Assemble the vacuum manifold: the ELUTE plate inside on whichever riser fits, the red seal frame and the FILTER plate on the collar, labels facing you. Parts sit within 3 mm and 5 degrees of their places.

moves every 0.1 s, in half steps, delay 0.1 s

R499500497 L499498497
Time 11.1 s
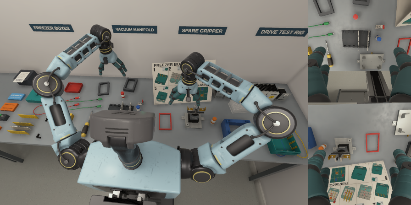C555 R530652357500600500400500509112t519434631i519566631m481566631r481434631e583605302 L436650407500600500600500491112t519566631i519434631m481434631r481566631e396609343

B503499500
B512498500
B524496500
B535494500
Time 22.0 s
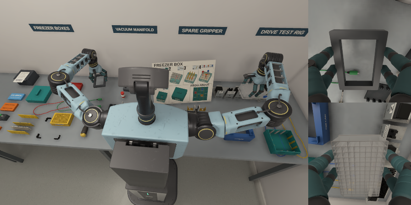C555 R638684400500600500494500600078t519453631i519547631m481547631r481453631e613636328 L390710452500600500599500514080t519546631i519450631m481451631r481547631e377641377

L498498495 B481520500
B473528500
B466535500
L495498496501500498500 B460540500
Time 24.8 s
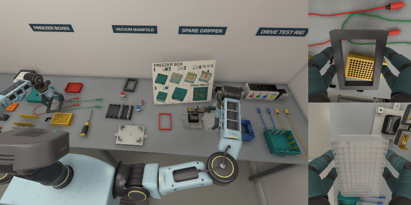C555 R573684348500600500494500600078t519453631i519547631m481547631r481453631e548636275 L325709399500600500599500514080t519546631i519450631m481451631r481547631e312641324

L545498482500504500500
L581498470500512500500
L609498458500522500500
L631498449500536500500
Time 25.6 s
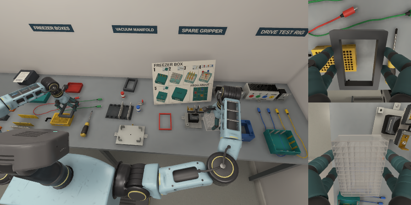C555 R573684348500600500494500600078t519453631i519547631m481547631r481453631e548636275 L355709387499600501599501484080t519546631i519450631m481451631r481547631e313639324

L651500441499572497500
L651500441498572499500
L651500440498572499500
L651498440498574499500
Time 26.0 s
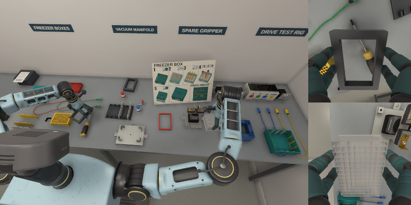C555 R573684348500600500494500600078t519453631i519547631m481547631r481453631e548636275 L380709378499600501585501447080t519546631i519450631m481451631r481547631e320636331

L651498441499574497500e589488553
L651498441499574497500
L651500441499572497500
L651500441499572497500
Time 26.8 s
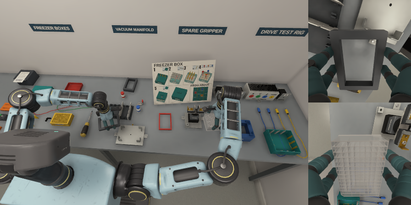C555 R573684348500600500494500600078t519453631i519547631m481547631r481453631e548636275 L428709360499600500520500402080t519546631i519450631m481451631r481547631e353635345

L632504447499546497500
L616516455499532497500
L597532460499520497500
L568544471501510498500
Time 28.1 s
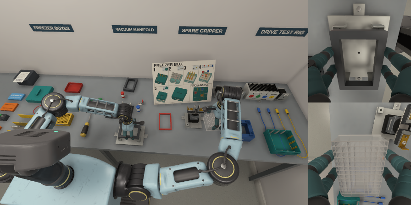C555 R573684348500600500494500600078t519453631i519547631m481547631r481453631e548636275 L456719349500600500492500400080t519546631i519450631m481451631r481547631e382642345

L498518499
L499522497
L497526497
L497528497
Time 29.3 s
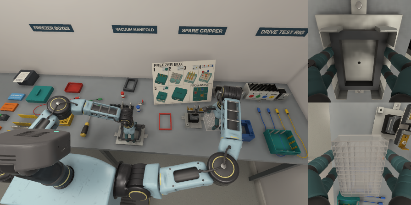C555 R573684348500600500494500600078t519453631i519547631m481547631r481453631e548636275 L457729349500600500492500400080t519546631i519450631m481451631r481547631e384648345

hold
R477488498500498500500 Lt500490500i500518501m500518501r500485500
R452482498500492500500 L498498499t500497500i500506500m500506500r500495500
R412478496500474500500 L498496499t500501500i500499500m500499500r500501500
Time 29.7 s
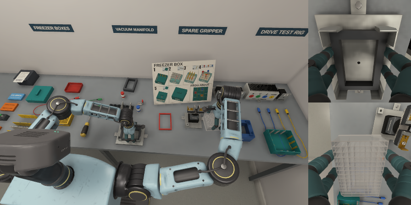C555 R571683348500600500493500600078t519453631i519547631m481547631r481453631e548636275 L456729349500600500491500400080t519547631i519450631m481450631r481547631e384648345

R382482496500454500500 L498490499t500503500i500497500m500497500r500503500
R370486496500432500500 L497472497t500505500i500495500m500495500r500505500
R370492496500416500500 L497450497t500512500i500489500m500489500r500512500
R376496496499408502500 L494426498t500510500i500492500m500492500r500510500
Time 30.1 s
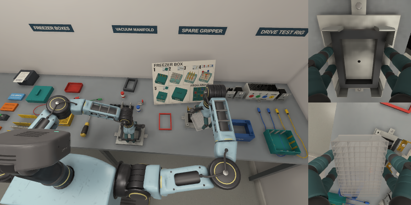C555 R552681348501600500462500593078t519453631i519547631m481547631r481453631e549638272 L457726349500600500491500400092t519553631i519445631m481445631r481552631e384646345

R381498495499404502500 L489410500t500506500i500497500m500496500r500506500
R384500497499402502500 L470412502
R385504495499400502500e494478517 L444426501
R385508495499400502500 L414452503
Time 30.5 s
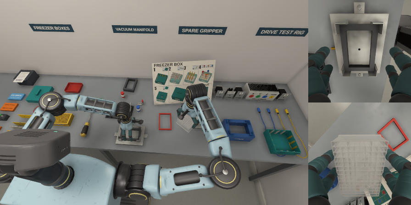C555 R536681348501600500424501565078t519453631i519547631m481547631r481453631e548636273 L454714349500600500491500400102t519559631i519441631m481440631r481559631e381641345

R384514497499402502500 L392472506e401468505
R388520498499402502500 L369488508
R389526496499402502500 L354496509
R391530497499402502500 L345500510
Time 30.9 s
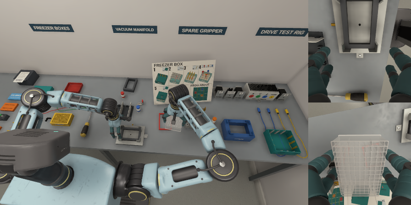C555 R518684349501600500401501516078t519453631i519547631m481547631r481453631e546631277 L437709351501600501491501400101t519559631i519442631m481441631r481559631e365635346

R391532497499402502500 L342502509
R391532497499400502500 L346502508
R391534497501400503500e468470561 L358502506e377500452
R391534497501400503500e466476566 L385502506
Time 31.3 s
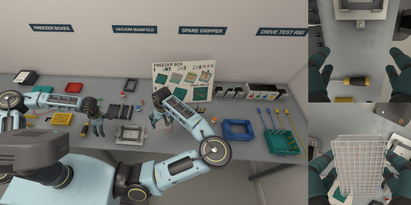C555 R501689349501600499407501463078t519453631i519547631m481547631r481453631e542624284 L413709353501600501491501400101t519559631i519442631m481441631r481559631e342634343

R391534497501402503500 L414500503
R393534498499402502500 L449500501
R393536498499402502500
R386538497499406502500
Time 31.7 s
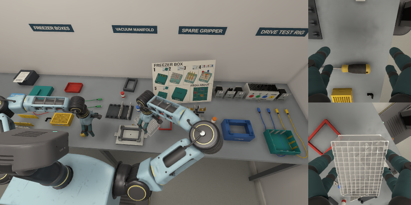C555 R484695349501600499440500420078t519453631i519547631m481547631r481453631e536619295 L399709354501600500491500400101t519559631i519442631m481441631r481559631e328635336

R382542496501412503500e434496585
R387552496501428503500
R400562496501446503500
R427566497501468504500
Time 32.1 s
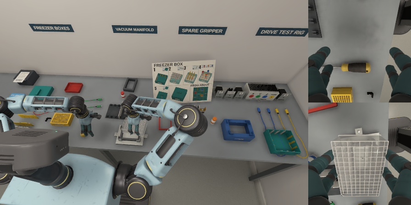C555 R466702349502600500482500402078t519453631i519547631m481547631r481453631e526617309 L399709354500600500491500400101t519559631i519442631m481441631r481559631e327635336

R455562496e468532548
R480542497e488530528
R492522497501498503500e499522515
hold
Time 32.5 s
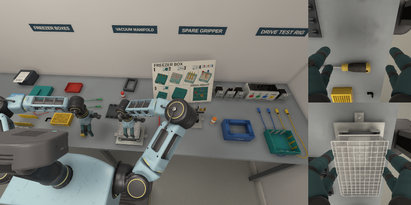C555 R458711349501600500492500400078t519453631i519547631m481547631r481453631e519620318 L399709354500600500491500400101t519559631i519442631m481441631r481559631e327635336

hold
hold
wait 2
R503500499
hold
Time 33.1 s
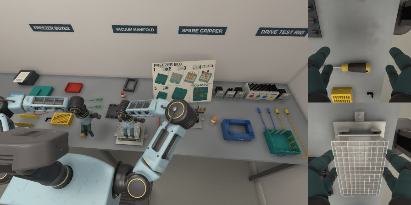C555 R458712349500600500493500400078t519453631i519547631m481547631r481453631e519622318 L399709354500600500491500400101t519559631i519442631m481441631r481559631e327635336

hold
hold
R501502498
R501506498499500502500
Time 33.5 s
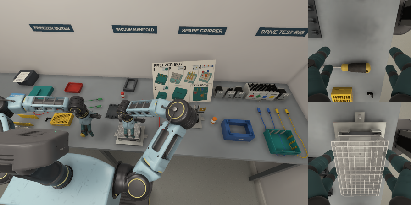C555 R458712349500600500493500400078t519453631i519547631m481547631r481453631e519622318 L399709354500600500491500400101t519559631i519442631m481441631r481559631e327634336

R501512498
R501516498
R501520498
R501522498
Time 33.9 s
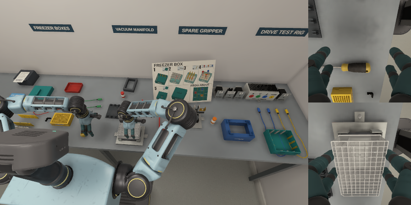C555 R459714349499600500493500400078t519453631i519547631m481547631r481453631e519622319 L399709354500600500491500400101t519559631i519442631m481441631r481559631e327634336

R501524496e499518508
R501524496e501522509
R501518496e502520507
R501512498e500514506
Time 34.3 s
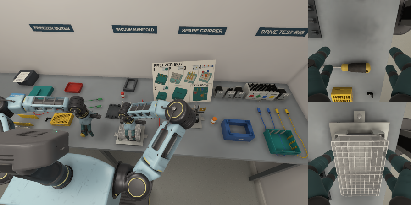C555 R459718349499600500493500400078t519453631i519547631m481547631r481453631e519625320 L399709354500600500491500400101t519559631i519442631m481441631r481559631e327635336

hold
R499502497
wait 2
Rt500506500i500490500m500490500r500509500
R501498498t500499500i500499500m500499500r500499500
R501496498t500498500i500502500m500502500r500498500
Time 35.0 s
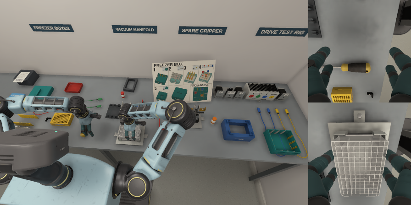C555 R459720349499600500492500400079t519453631i519548631m481548631r481453631e519626321 L399709354500600500491500400101t519559631i519442631m481441631r481559631e327635336

R501490498t500496500i500504500m500504500r500496500
R499474497t500490500i500510500m500510500r500491500
R499454497i500510500m500510500r500491500
R499426497t500494500i500506500m500506500r500494500
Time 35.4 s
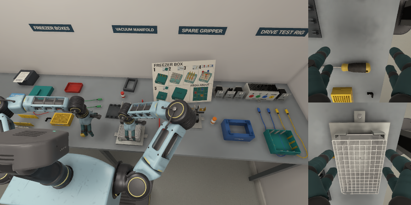C555 R459717349499600500493500400092t519446631i519554631m481554631r481447631e519626320 L399709354500600500491500400101t519559631i519442631m481441631r481559631e327635336

R501402498e515468469
R501388498e517466466
R501386496e514468467
R499404497e509472474
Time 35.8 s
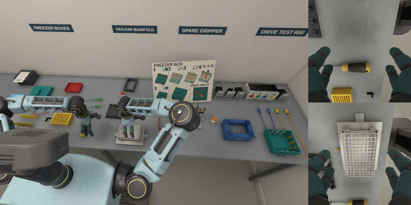C555 R459702349499600500492500400100t519442631i519558631m481558631r481443631e522620315 L399709354500600500491500400101t519559631i519442631m481441631r481559631e327635336

R499426497e505480481
R501456498
hold
hold
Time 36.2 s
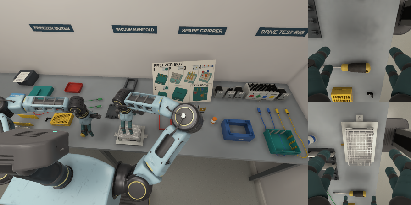C555 R459691349499600500492500400099t519442631i519558631m481558631r481443631e523617311 L399709354500600500491500400101t519559631i519442631m481441631r481559631e327635336

hold
hold
R499500497 B500497500
B500490500
B500479500
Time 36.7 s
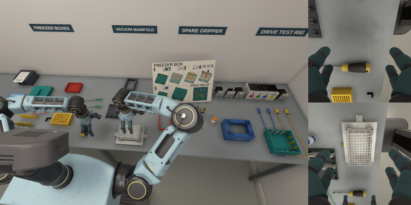C555 R459690349499600500492500400099t519442631i519558631m481558631r481443631e523616311 L399709354500600500491500400101t519559631i519442631m481441631r481559631e327635336

B501467500
B501456500
B501447500
B500441500
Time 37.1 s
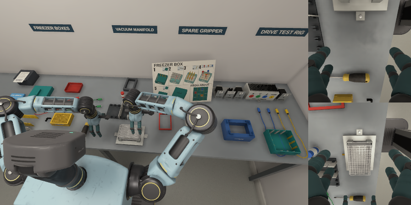C555 R474690348499600500493500400099t519442631i519558631m481558631r481443631e536617310 L414709353500600500491500400101t519559631i519442631m481441631r481559631e340635335

B500437500
B501435499
B501434499
B501436500
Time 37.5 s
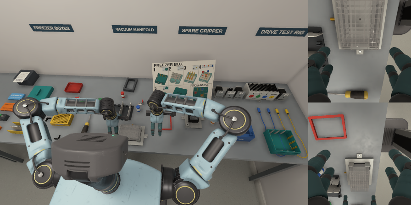C555 R500690346499600500492500400099t519442631i519558631m481558631r481443631e561616308 L440709351500600500491500400101t519559631i519442631m481441631r481559631e365635333

B501440500
B501446500
B500454500
B500464500
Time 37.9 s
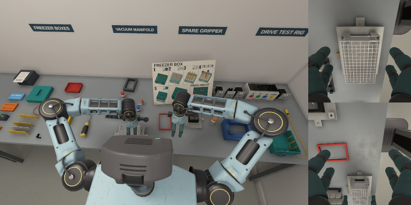C555 R525691344499600500492500400099t519442631i519558631m481558631r481443631e586616306 L465709349500600500491500400101t519559631i519442631m481441631r481559631e390635331

B500474500
B501486500
hold
hold
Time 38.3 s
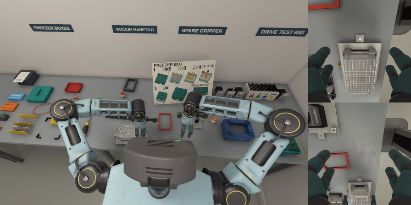C555 R534691343499600500492500400099t519442631i519558631m481558631r481443631e598616305 L475709348500600500491500400101t519559631i519442631m481441631r481559631e402635330

hold
hold
hold
hold
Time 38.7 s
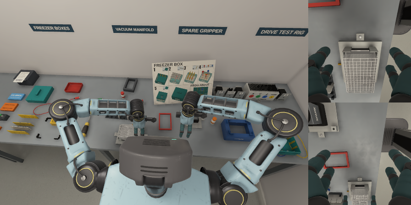C555 R533690343499600500492500400099t519442631i519558631m481558631r481443631e598616305 L473709348500600500491500400101t519559631i519442631m481441631r481559631e402635330

hold
hold
hold
R519490500t500492500i500508500m500508500r500491500
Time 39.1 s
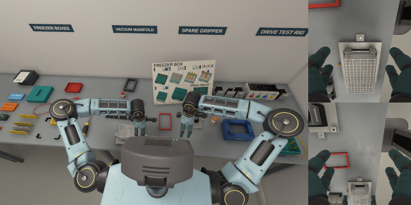C555 R533690343499600500492500400099t519442631i519558631m481558631r481443631e598616305 L474709348500600500491500400101t519559631i519442631m481441631r481559631e402635330

R544484503
R578480507
R607482511
R631490515e572542435
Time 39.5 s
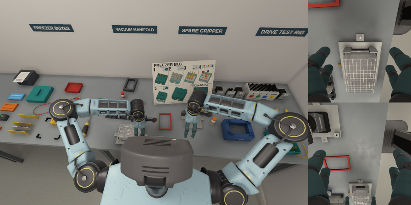C555 R543688344499600500492500400112t519434631i519566631m481566631r481434631e604618299 L474709348500600500491500400101t519559631i519442631m481441631r481559631e402635330

R644494518e572550430
R653498519e565556430
R655500517e556554433
R655502517e545552440
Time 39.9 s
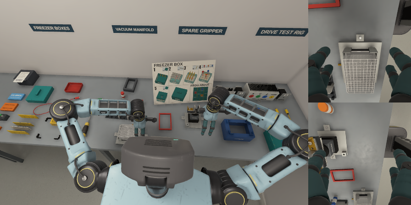C555 R564687347498600500493500400112t519434631i519566631m481566631r481434631e613624290 L474709348500600500491500400101t519559631i519442631m481441631r481559631e402635330

R655508517
R653522517499500496500
R651536518
R643558517
